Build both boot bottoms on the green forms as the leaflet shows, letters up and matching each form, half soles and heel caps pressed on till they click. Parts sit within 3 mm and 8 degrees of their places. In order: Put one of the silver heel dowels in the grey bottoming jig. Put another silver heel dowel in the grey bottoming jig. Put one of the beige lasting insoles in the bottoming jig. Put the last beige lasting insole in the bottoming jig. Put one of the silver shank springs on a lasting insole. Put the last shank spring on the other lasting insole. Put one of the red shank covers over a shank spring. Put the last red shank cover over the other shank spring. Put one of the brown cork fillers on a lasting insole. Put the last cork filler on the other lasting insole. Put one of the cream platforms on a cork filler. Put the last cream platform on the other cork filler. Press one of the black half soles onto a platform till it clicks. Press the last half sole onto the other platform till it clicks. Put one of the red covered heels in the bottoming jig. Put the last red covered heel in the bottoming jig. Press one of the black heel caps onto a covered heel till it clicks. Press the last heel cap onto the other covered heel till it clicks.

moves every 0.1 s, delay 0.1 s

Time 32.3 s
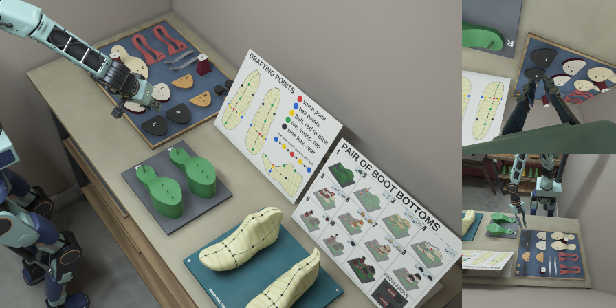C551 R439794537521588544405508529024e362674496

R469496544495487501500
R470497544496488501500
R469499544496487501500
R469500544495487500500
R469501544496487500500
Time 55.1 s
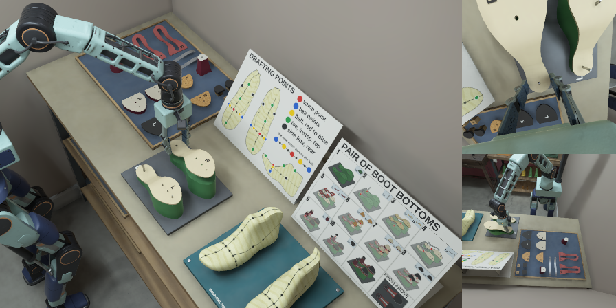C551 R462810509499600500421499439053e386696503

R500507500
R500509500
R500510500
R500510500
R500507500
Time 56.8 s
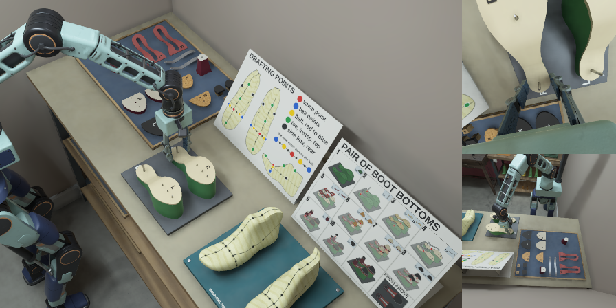C551 R462819509500600500421499439053e389700504

hold
hold
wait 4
R500493502
R500488506500502500500
R499487517501506499500
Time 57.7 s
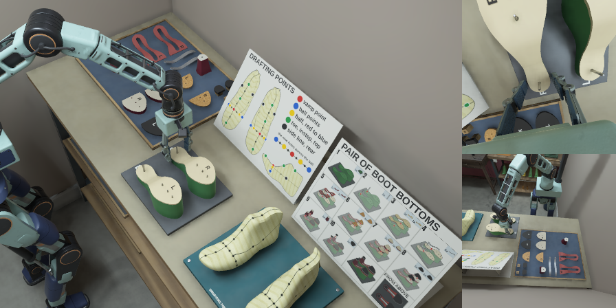C551 R462818509500600500421499439063e389699504

R498491528501510499500
R498493538502513498500
R498495544502516498500
R498496547502517498500e493498528
R498496549503517498465e493499529
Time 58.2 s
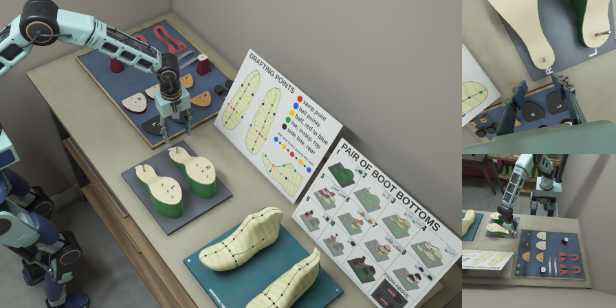C551 R461814525503600502410503456063e386696512

R498497549503517498500
R498497549503518498500
R498499549504517498500
R498499549504517498500
R498499548504517499500
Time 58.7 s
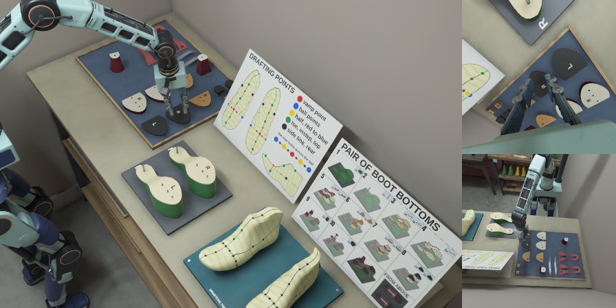C551 R460812552508600506401509487027e382697526

R498499550504517499500
R498500548504517498500
R498501549505518498500
R498501549505517499500
R498500549505517499500
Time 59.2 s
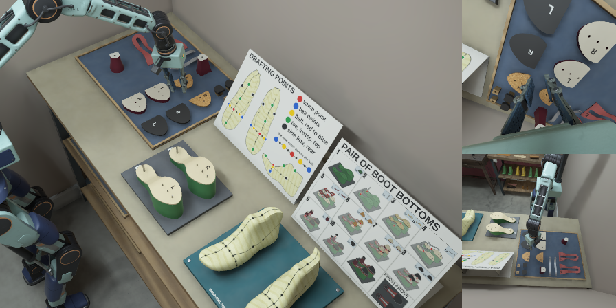C551 R458812578513599510403511521028e378701540

R498501549505517499500
R498501549505517499500
R498502549506517499500
R498503549506517499500
R498503549506517500500
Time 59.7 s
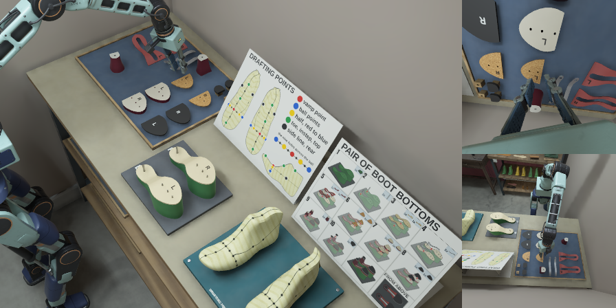C551 R457812605518597514415509551028e375710553

R498504547506516500500
R498505542506514500500
R499505537505513499500
R500505529504510499500
R500505523503507500500
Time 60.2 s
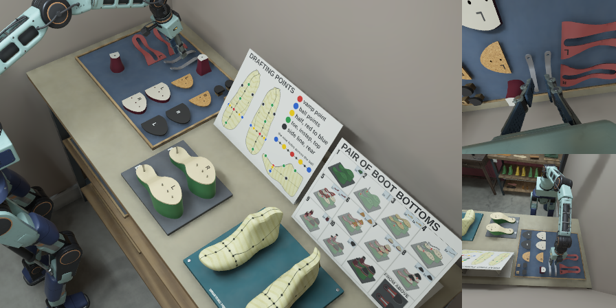C551 R456814629523596517433503574028e373726563

R500506515503505500500
R500506509502503500500
R500503504
hold
hold
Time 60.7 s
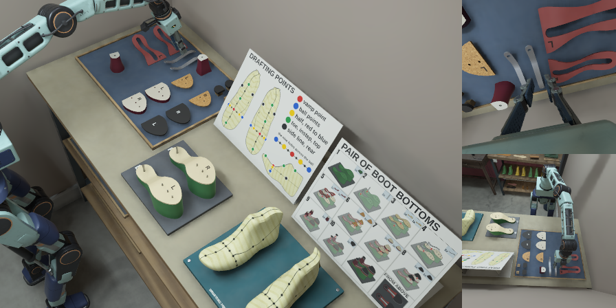C551 R455817636524595519439500580028e374736565

hold
hold
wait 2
R500504500500500499500
R501509501
R501511501
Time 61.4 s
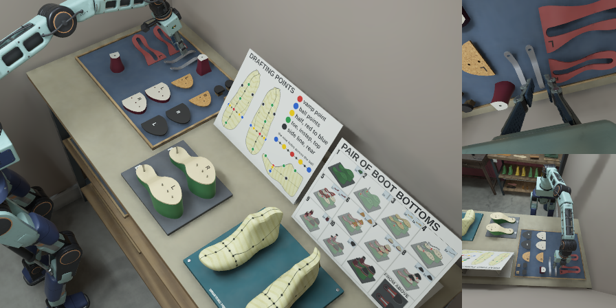C551 R456818636525595519439500579028e374735565

R501511499
R500509500
R500510500
R500508500
R500506500
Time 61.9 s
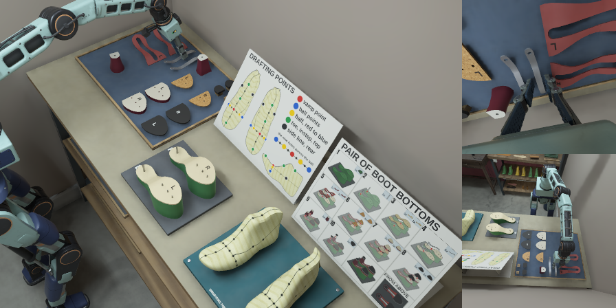C551 R456823636525595519439500579028e374739566

hold
hold
R500500500500500500472
hold
hold
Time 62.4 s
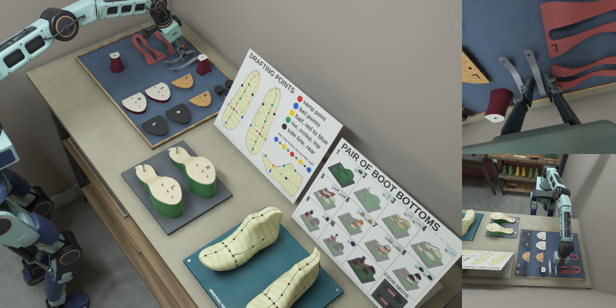C551 R456825636525595519439500579025e374739566

hold
hold
hold
hold
hold
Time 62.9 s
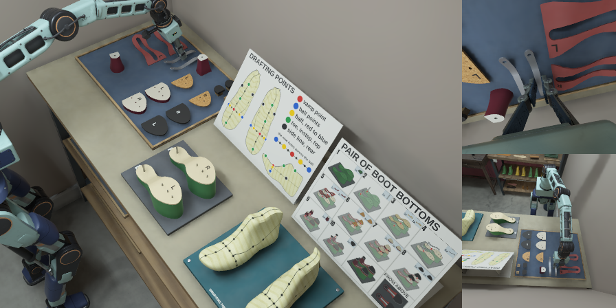C551 R456825636525595519439500579014e374739566

R500492500
R500484498499501500500
R499476492499503500500
R498474483498505500500
R498472470498508500500
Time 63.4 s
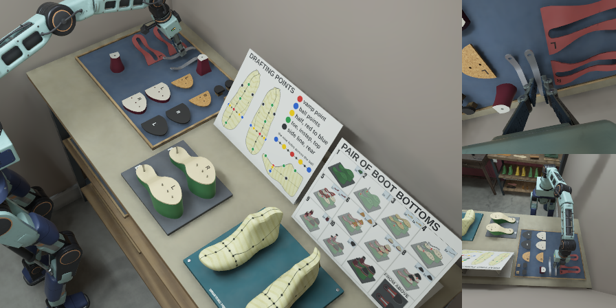C551 R456818634526595517442501581014e373734566

R497475460497512500500e481456498
R495478453496514500500
R495481450495515500500
R496484447495516499500
R496487446495517499500
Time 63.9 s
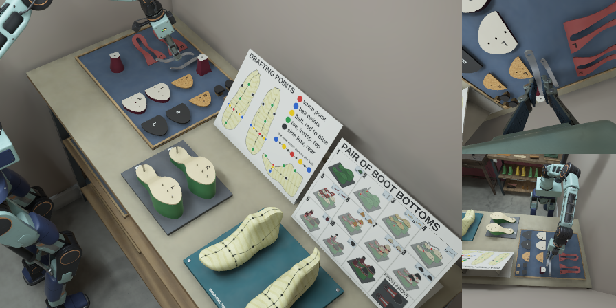C551 R454805611530595506462506592014e364711563

R496489447495517498500
R496490446495516497500
R496492446496516497500
R496492446496517497500
R496493446496517496500
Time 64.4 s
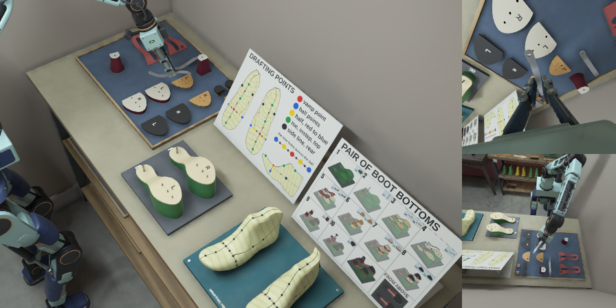C551 R452800582534594491492513599014e354698560

R496494446496516495500
R496495445496516495500
R496495447497516495500
R496496446497516494500e489498504
R496497446497515493500e489501506
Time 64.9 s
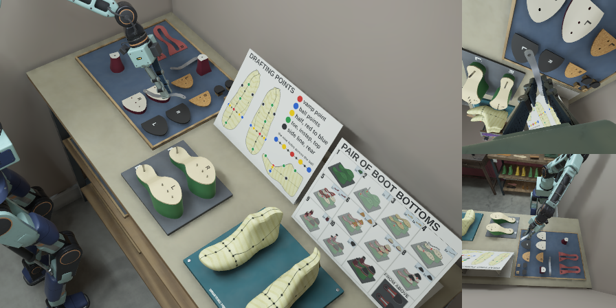C551 R450797552537589475523517596014e348692559

R495498446497515493500
R496498445497515492500
R496499446497515492500
R496500445497515491500
R496500446497514491500
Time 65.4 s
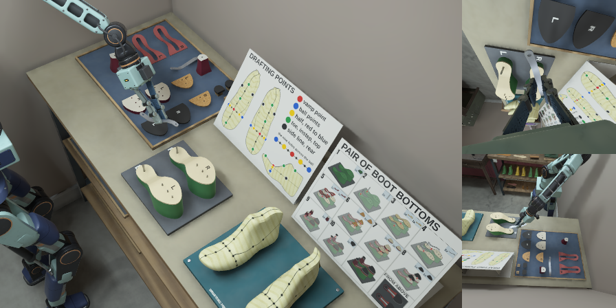C551 R448796523541582461551515585014e344692561

R496501446498514490500
R495503447498514490500
R496504449498513490500
R496505454498511491500
R496507461498509492500
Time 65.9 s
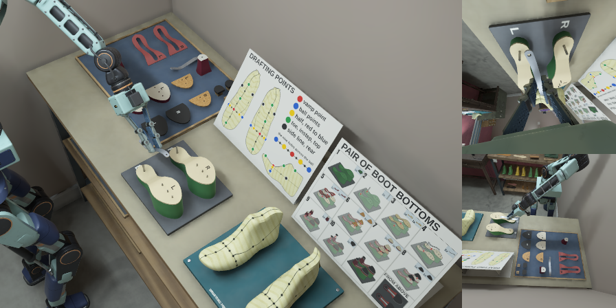C551 R446797494544573448572506569014e348698563

R497508469499507494500
R498509477499505495500
R499509485499503497500
R500508493500502498500
R500505498
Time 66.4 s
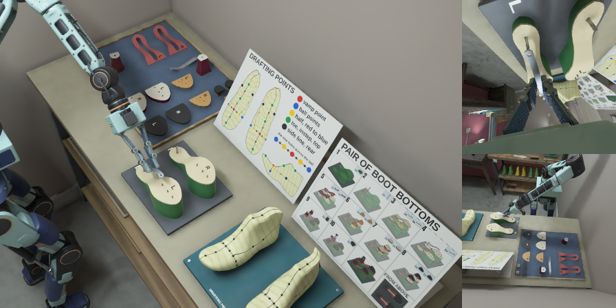C551 R445801481545568442579500561014e355703564

hold
hold
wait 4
R500500499499500500500
R500502499
R501504500
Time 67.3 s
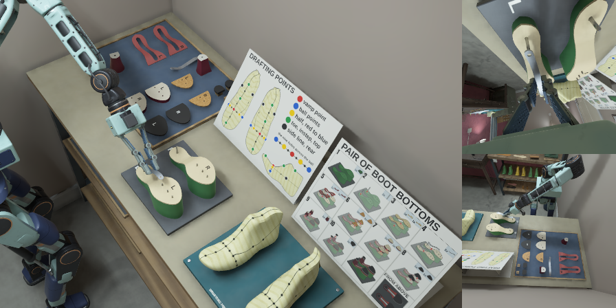C551 R445802480545568442579500561014e356704564

R500505500
R500505500
R500506500
R500508500
R500509500
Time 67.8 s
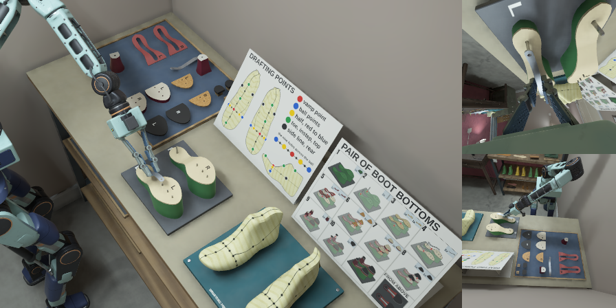C551 R445805480545568441579500561014e357706565

R500510500
R500509500
R500507500
R500505500
R500504500
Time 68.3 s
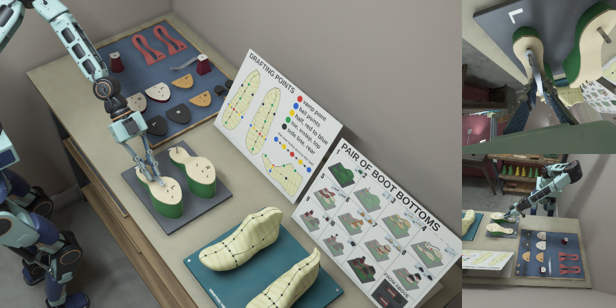C551 R445810480545568441579500561014e359709566

R500504500
hold
R500501500
hold
hold
hold
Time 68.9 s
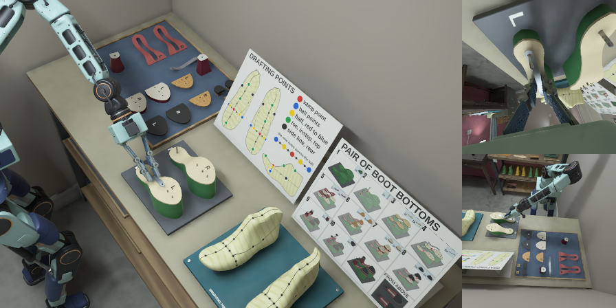C551 R445811480545568442579500561014e360710566

R500499499499500500510
R500498499
hold
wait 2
R501500500
R501499499499500500476
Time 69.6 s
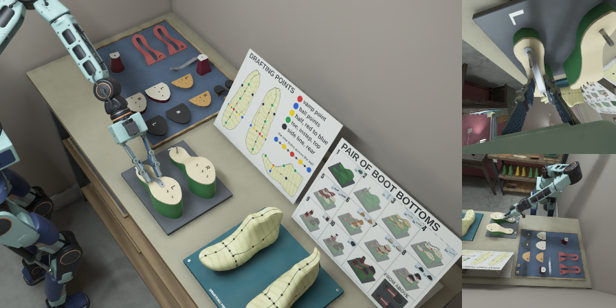C551 R445811480545567441579500561024e359711566

R501499499
hold
hold
hold
hold
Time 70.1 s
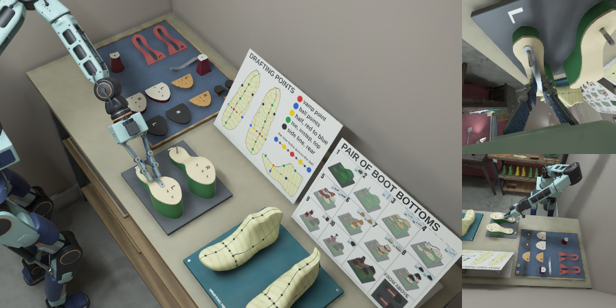C551 R445810480545567440579501561013e359711567

hold
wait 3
R499500501498499498500
R498500501497498495500
R498499502496498494500
R498499502496498495500
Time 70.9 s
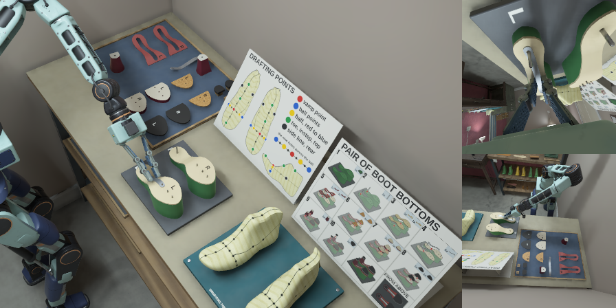C551 R445810480548564440578499562013e358714569

R498499502
hold
R499501501
R499502501
R499504501
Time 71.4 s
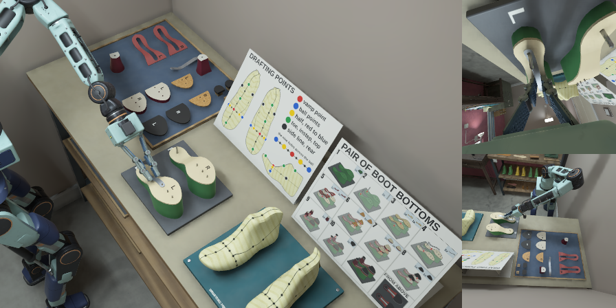C551 R444810480552559438577498563013e355718572

R499504501
R499504502
hold
hold
hold
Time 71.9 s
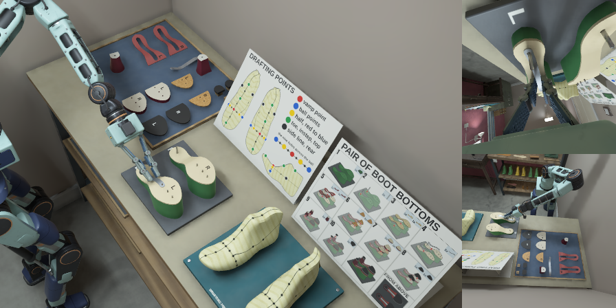C551 R444811480552558438577498563013e355719573

hold
R499503501500500501510
R499502501
hold
R500500499501500500500
R500500499
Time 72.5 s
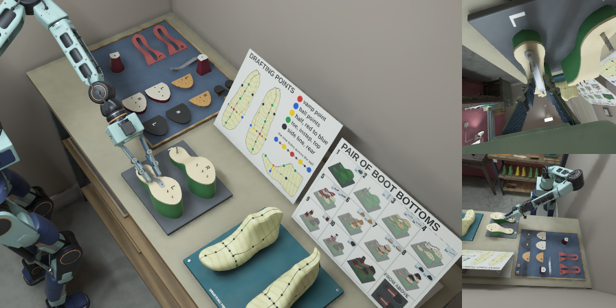C551 R444811481552559438577499563023e355720573

hold
hold
hold
hold
hold
R500501500
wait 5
R501501500
Re503494496
R501500501501499500500e505485489
R501501500e513469477
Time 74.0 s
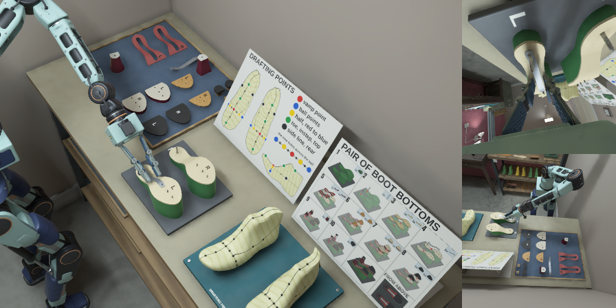C551 R444811481552559438577498563023e355719573

R500501499500500500500e519456463
R498500497e524448451
Re526447443
Re521461449
Re517473454
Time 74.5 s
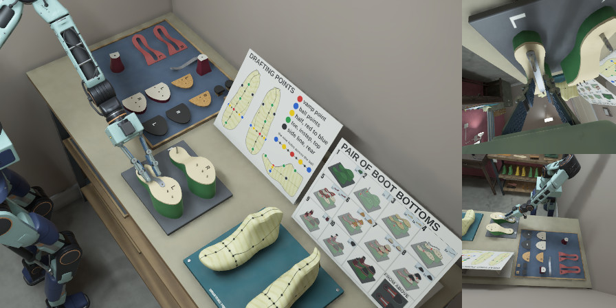C551 R444811481552559438577498563023e363701557

R502500500e516478455
Re515482457
Re514485457
R501500500e512489460
R501499500e507494474
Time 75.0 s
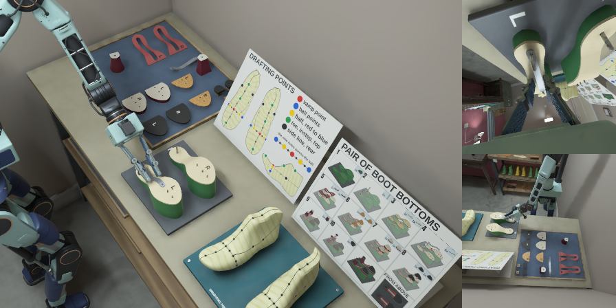C551 R444811481552559438577499563023e372690534

Re503498489
hold
hold
hold
R500493501
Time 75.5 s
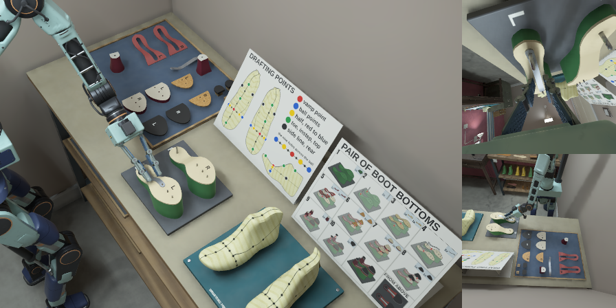C551 R444811481552559438577498563023e374688527

R501485503500499501500
R502482513500497503500
R503484525500495506500
R505488538501492509500
R507490547501490511500
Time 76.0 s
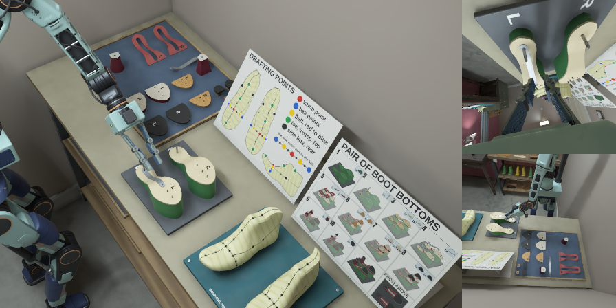C551 R445804488551563441573503568023e368683526

R508493551501488512500
R508495553501487512514
R508496554501486512500
R508497554502486512500
R508498555502485512500
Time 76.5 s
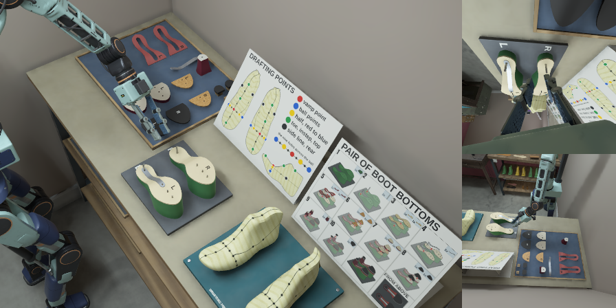C551 R449800516548575454554516583034e364680525

R508499555502485511491
R507501554502485510500
R507501554503484509500
R508501554503484508500
R508501554503484508500
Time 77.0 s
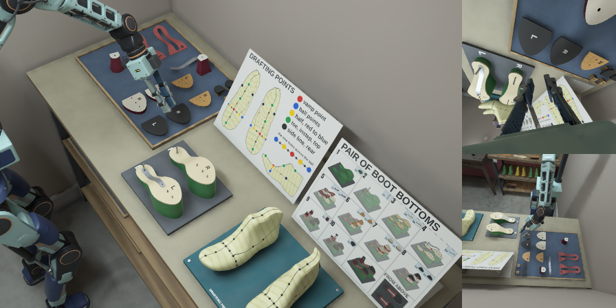C551 R452800546543585470525521594028e369684525

R507503554503483508500
R508504554504483507500
R508504554504483506500
R508504555504483505500
R507505554504483505500
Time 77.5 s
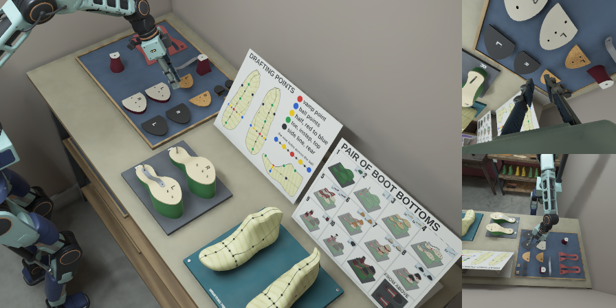C551 R456802576537592487493517598028e378693528

R507506554505483504500e514526513
R508508553505483503500e513528515
R507509554505483503500e513532516
R507510553505483502500
R507512550505484501500
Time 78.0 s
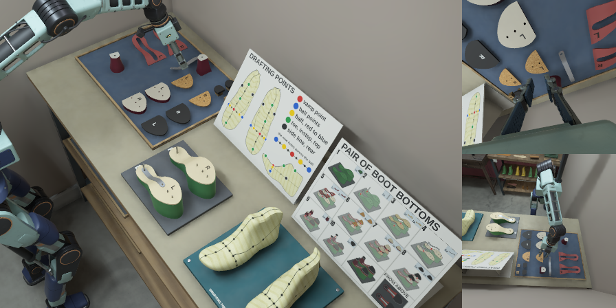C551 R460806605530595505461508592028e386709536

R506513544505486501500
R506514538504488500500
R505515529503491499500
R503515521503493499500
R502513512
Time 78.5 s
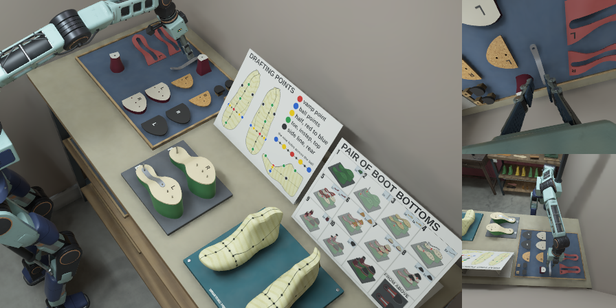C551 R462814625526595517442502581028e389730546

R502510505501498499500
R501505502
hold
R500499500
hold
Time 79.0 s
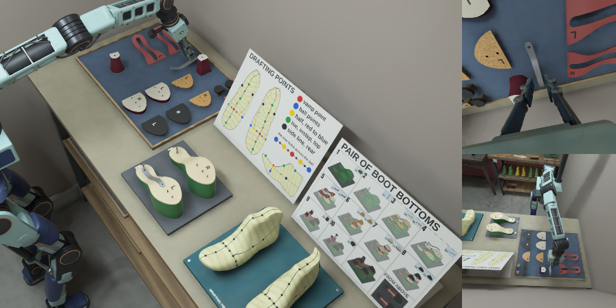C551 R463817627526595519439501579028e389735548

hold
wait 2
R499505499500500501500
R498509498
R498511499
R499511500499500500500
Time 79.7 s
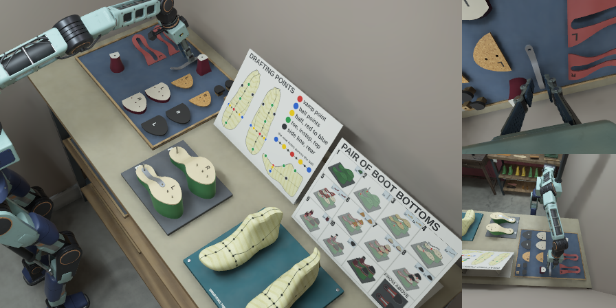C551 R462820627525595519439500579028e389735548

R500512500
R500512500
R500508500
R500505500
hold
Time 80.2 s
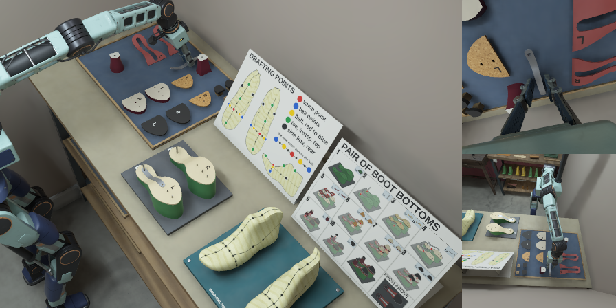C551 R462825627525595518439501579028e389739549

hold
R500500500500500500472
hold
hold
hold
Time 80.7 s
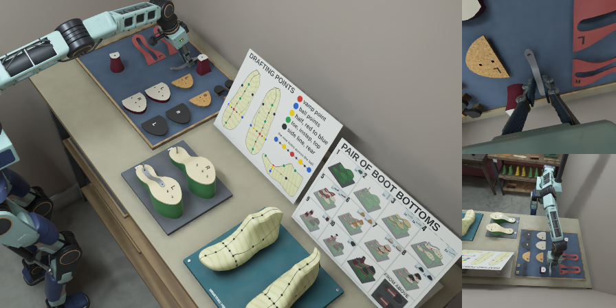C551 R462825627525595518439501579015e389739549

hold
hold
hold
hold
R500493500
R500485499
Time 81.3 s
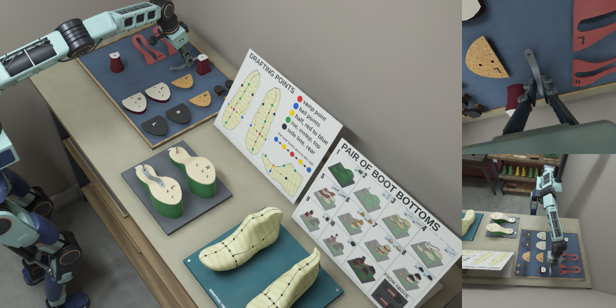C551 R462825627525595518439501579014e389739549

R500475496500501500500
R500469492500503500500
R501464484498506501500
R501463475497509501500
R502464466497512500500
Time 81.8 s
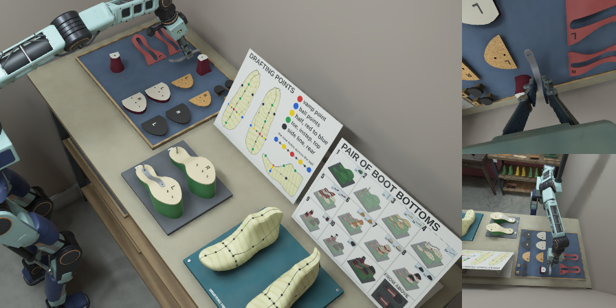C551 R462812623526595516443502582014e389729545

R501467459496514500500
R502472456496516500500
R502477454495517499500
R502481452495518498500
R502483453496517497500
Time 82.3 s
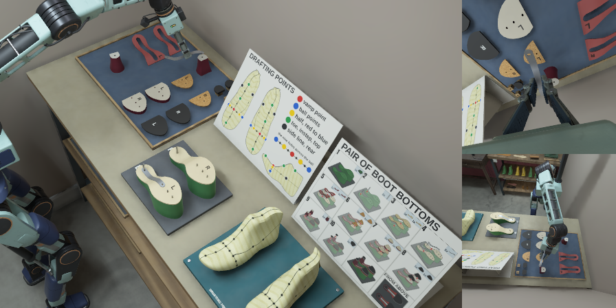C551 R464795602530595502467508594014e387710534

R503486453496517497500
R503487452496518497500
R502490453496517496500
R502491453496517495500
R502493453496517495500
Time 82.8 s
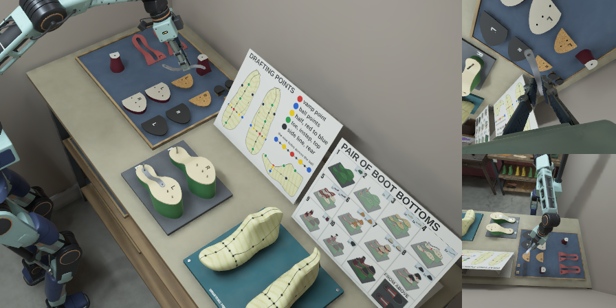C551 R465788576535593486500515599014e382697525

R502494453497517495500
R502496452497516494500
R503496453497516493500e489488495
R502498454497516492500
R502500454497516492500
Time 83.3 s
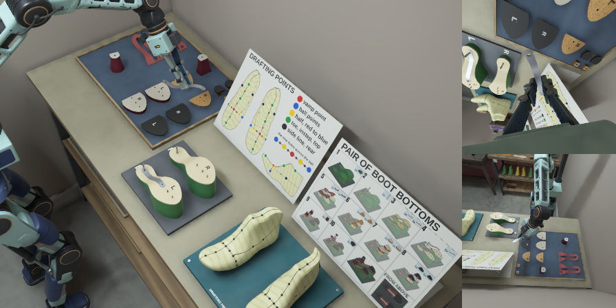C551 R467785550539587470532518593014e377689520

R502501453497515491500
R502503453498515491500
R502505454498515490500
R503508453498514490500
R503511455498513489500
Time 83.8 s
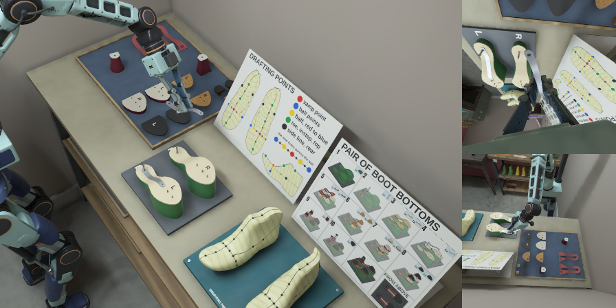C551 R468786524542578454560514579014e374685517

R502514456498513489500
R501517462498511491500
R501519470499509493500
R500520479499506494500
R500519487499504496500
